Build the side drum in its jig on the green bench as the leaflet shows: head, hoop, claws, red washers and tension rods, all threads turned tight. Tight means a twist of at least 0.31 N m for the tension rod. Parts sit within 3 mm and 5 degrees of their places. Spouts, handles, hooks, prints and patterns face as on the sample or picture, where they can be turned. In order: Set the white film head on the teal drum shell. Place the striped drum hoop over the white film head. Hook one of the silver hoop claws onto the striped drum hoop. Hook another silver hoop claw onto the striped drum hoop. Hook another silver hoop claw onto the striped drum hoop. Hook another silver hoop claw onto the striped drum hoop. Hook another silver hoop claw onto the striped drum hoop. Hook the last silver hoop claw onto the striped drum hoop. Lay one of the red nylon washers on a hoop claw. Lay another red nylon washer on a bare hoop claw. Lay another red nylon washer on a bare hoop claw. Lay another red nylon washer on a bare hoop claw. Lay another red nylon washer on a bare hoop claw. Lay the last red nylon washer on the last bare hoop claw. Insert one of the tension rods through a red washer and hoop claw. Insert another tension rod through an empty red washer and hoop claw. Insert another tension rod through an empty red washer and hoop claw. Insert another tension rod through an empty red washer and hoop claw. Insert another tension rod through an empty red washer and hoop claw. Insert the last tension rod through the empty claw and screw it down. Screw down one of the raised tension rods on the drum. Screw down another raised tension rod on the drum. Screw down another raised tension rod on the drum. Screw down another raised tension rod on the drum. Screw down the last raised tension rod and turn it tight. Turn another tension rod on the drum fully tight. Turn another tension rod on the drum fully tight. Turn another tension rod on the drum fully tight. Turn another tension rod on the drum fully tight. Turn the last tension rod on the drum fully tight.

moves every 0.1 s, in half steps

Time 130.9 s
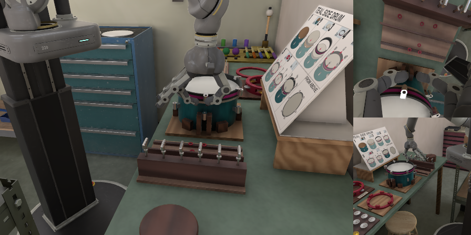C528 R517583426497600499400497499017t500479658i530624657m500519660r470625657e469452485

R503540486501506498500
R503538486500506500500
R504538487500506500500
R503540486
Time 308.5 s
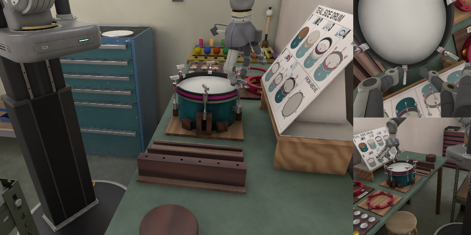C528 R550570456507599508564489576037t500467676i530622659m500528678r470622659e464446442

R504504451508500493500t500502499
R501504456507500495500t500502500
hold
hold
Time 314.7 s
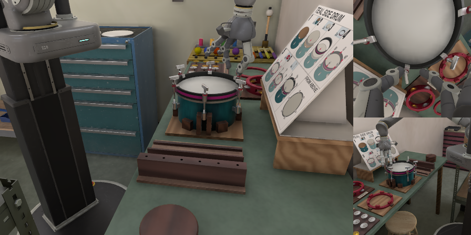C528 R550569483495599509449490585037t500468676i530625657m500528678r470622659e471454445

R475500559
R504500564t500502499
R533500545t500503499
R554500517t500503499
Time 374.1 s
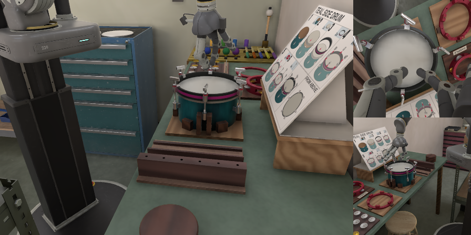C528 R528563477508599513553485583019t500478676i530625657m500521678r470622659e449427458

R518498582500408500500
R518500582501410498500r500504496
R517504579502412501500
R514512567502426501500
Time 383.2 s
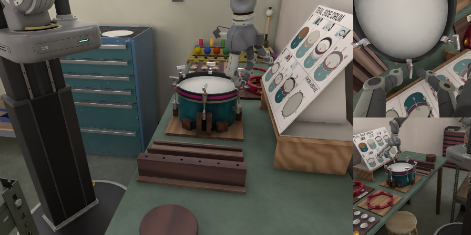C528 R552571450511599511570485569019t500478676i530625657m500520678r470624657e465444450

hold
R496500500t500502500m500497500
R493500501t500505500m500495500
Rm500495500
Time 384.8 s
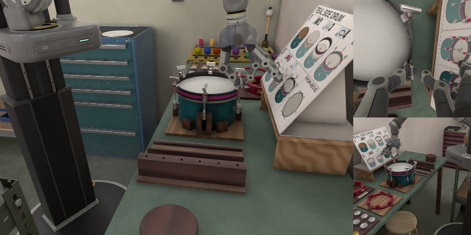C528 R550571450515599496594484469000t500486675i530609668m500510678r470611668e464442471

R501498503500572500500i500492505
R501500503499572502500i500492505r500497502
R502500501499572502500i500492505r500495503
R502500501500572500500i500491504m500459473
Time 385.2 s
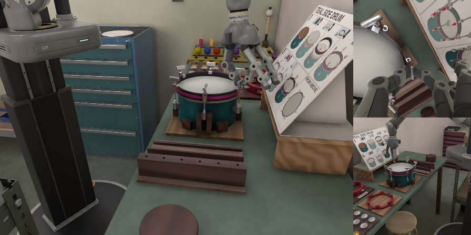C528 R551571450510599489563485424000t500486675i530600674m500510678r470604672e466447482

R500498500498570499500i500494503r500497501
R500500500498570499500i500496502r500498501
R502500501500572500500r500498501
R502498501500572500500r500496502
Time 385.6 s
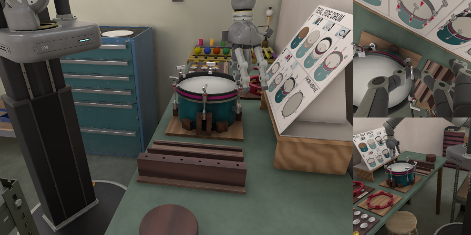C528 R551571450502599485513485402001t500486675i530595676m500510678r470601674e468454490

R500498500500572500500
R500500500500572500500
R501500498500572500500
R501500498500572500500e516542512
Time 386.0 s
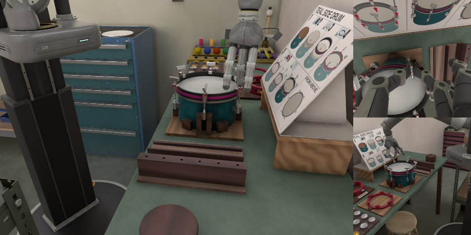C528 R551571450494599486459485410001t500486675i530595676m500510678r470598675e471462494

R501500498500572500500r500498500
R501500498500570500500
R501500498500570500500r500498501
R501500498500572500500
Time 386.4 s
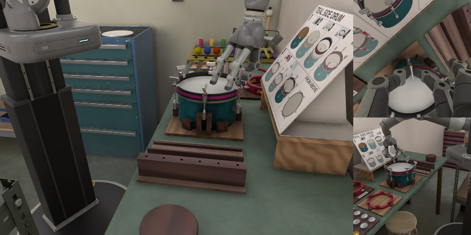C528 R551571450488599491422485439001t500486675i530595676m500510678r470596676e474470495

R501500498500572500500
R501500498500572500500
R499500497500572500500
R499500497500574500500
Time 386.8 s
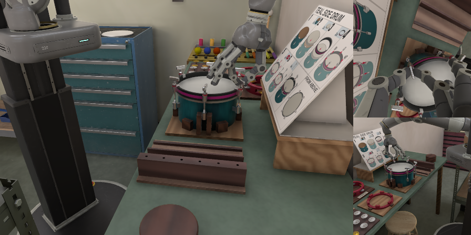C528 R551571450485599500401485496001t500486675i530595676m500510678r470595676e477474494

R498500499500570500500
R498500499500546500500
R498500499500520500500
hold
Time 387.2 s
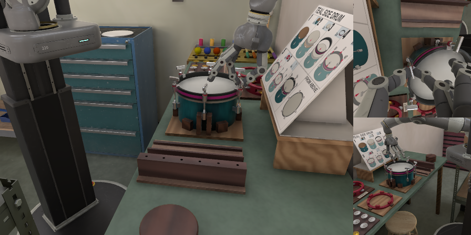C528 R551571450485599504404485524001t500486675i530595676m500510678r470595676e478477493

R500500500500502500500
hold
hold
hold
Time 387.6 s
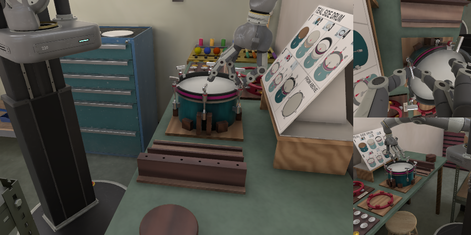C528 R551571450485599504404485524001t500486675i530595676m500510678r470595676e478477493

hold
hold
hold
Rt500514494m500477489
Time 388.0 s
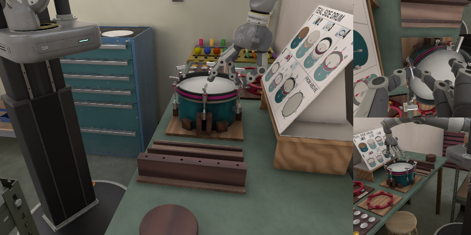C528 R551571450485599504404485524001t500486675i530595676m500510678r470595676e478477493

R500498500500500500500t500499500m500499500
R500498500500496500500t500498500m500501500
R500498500500494500500t500498500m500502500
R500494500500488500500t500497499m500503499
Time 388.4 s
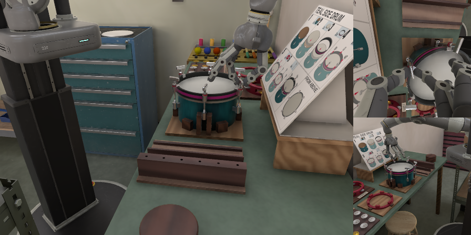C528 R551571450485599503403484520007t500483676i530595676m500513679r470595676e478476493

R500488500500480500500t500494500i500509496m500508499r500508496
R498478499500468500500t500493500i500517491r500517491
R497470501500454500500t500497501i500521487m500505500r500521487e491478505
R499470502500436500500i500518487r500518487e488474507
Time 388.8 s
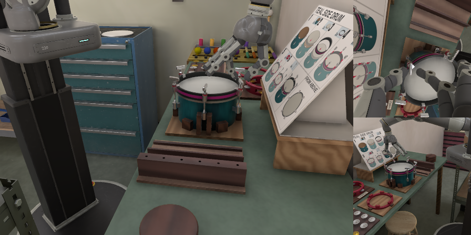C528 R551565450485599499402485490019t500478676i530613667m500520678r470613666e476473493

R499474502500424500500r500510492
R499480502500416500500i500508493r500509493
R499484502498410499500i500505496r500508493
R499488502498408499500
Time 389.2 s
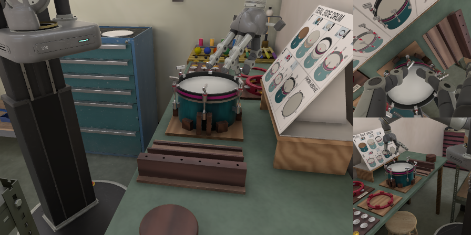C528 R551561450489599489429485431019t500478676i530624658m500520678r470622659e472464494

R497492501500408500500t500499500i500502499r500503497
R497496501500410500500r500502498
R498498499500410500500
R497498501500410500500i500501499
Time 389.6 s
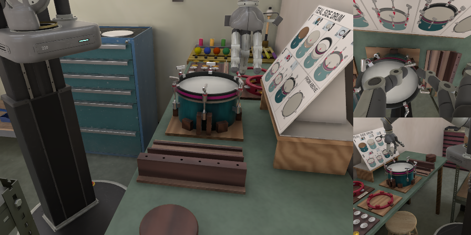C528 R551561450499599485492485401019t500477676i530623658m500520678r470624657e467454493

R498498499498408499500
R498500499498406499500e479458474
R498502499500408500500
R497504496500408500500
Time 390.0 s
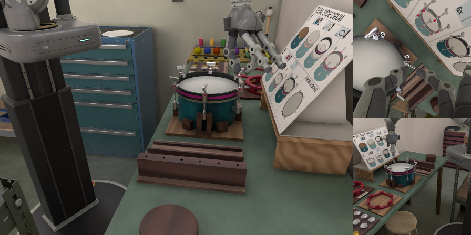C528 R551561450508599486552484416020t500477676i530623658m500520678r470624657e463445486

R497506496500408500500
R498508499502408501500
R498512499502412501500
R499518497501424498500
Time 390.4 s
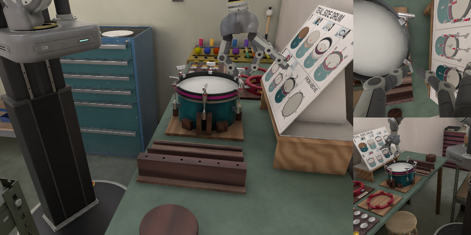C528 R551563450515599495594485471020t500477676i530623658m500520678r470624657e461439472

R499524497501440498500
R500528500502462501500
R500528500502482501500
R500522500500494500500
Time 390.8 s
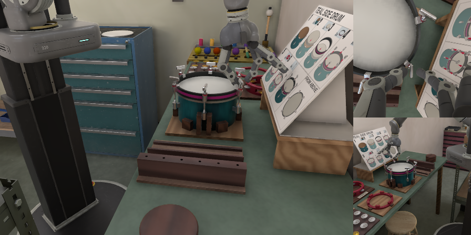C528 R551570450515599501599485503020t500477676i530623658m500520678r470624657e463440465

R500512500
hold
hold
R498500499
R498500499
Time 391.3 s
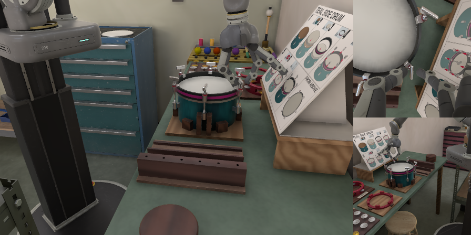C528 R551571450516599500599484503020t500477676i530623658m500520678r470624657e464441465

Rt500505500m500496500
hold
Rt500505500m500495500
Rt500506500m500495500
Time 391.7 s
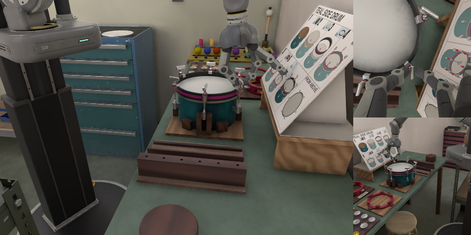C528 R551571450516599500599484503013t500481676i530623658m500517678r470624657e464441465

Rt500505500m500495500
Rt500505500m500495500
R501500498t500500499m500495500
Rt500506497i500501499m500492496r500499501
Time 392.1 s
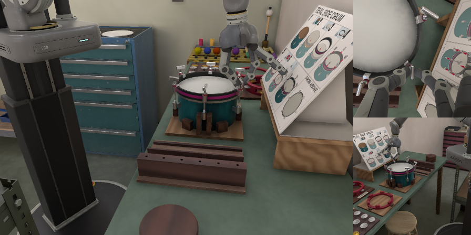C528 R550571450516599500599484503005t500484677i530623658m500512679r470624657e464441465

Rt500517492i500498502m500477488r500494505
Rt500527486i500494505m500464478r500493506
Rt500529484i500491507m500462475r500492506
Rt500528485i500491507m500461475r500492506
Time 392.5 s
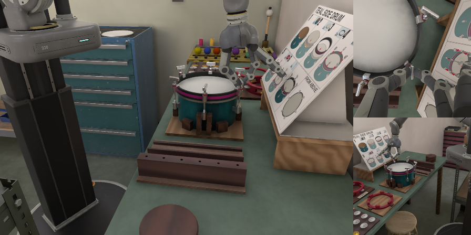C528 R550571450515599500599485503001t500486675i530616664m500510677r470618662e464441465

Ri500494504r500492506
Ri500497502r500492505
R500498500500502500500r500492505
R500498500500514500500r500492505
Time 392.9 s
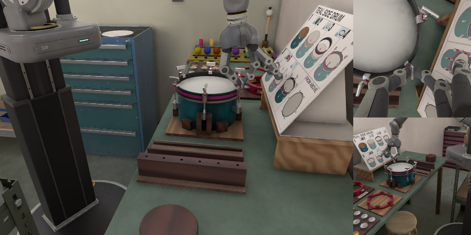C528 R550571450515599500599485502001t500487675i530606672m500510677r470609669e464441465

R500498500500530500500r500492505e499502529
R500498500500548500500i500502498r500492505
R500498500500562500500r500493504
R500500500500568500500
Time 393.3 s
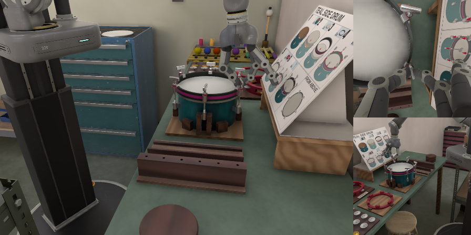C528 R550571450514599495594485469001t500486675i530603673m500511677r470599675e464443473

R500500500498572499500
R502500501498574499500
R504500502500572500500
R500500500500492500500m500455472
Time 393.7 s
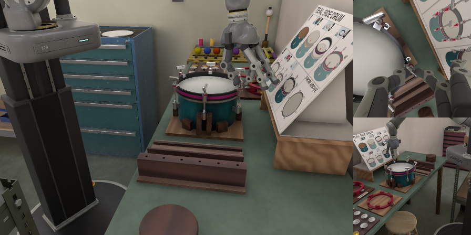C528 R550571449510599488567485427010t500484676i530602674m500518680r470597676e466447483

hold
hold
hold
hold
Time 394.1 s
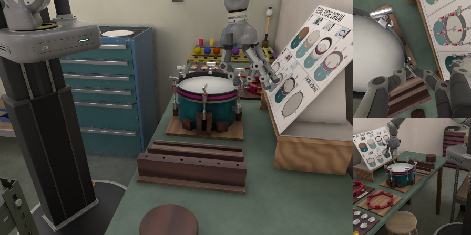C528 R550571449512599490578484440007t500485676i530602674m500516679r470597676e465445480

hold
hold
hold
R502500501500496500500t500521490i500505497m500464480
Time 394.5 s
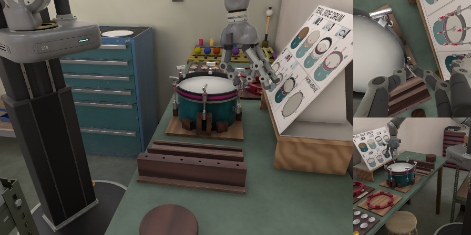C528 R550571449512599490578484439007t500485676i530602674m500516679r470597676e465445480

R502500501500488500500t500507497i500502499m500487495
R501500503501474498500t500499500i500501500m500501500
R503500504503460499500t500498500m500502500
R502496501502452501500t500497500m500503500
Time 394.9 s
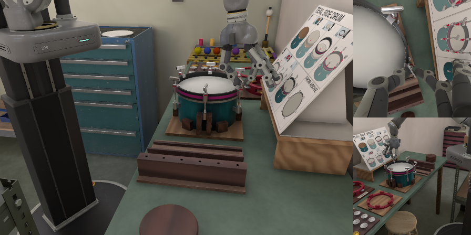C528 R550571449514599492587484453009t500484676i530603674m500517680r470597676e464443475

R500488500500448500500t500496500i500498501m500504500
R493476505500446500500t500494500i500511493m500504500r500514492
R483468512502444501500i500514491m500502499r500517490
R465470525502434501500t500497500r500516490
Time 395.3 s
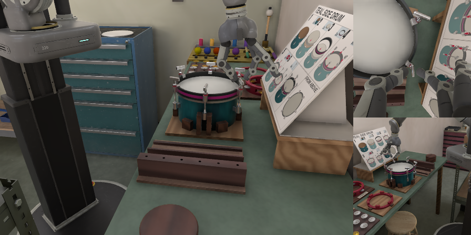C528 R549566451515599500599485497019t500479676i530610669m500521679r470607670e461438467

R448476542500424500500i500507495r500513490
R436486553500416500500i500505496r500512491
R426494560502412501500i500505496e463466475
R423498562502410501500i500507494r500505495
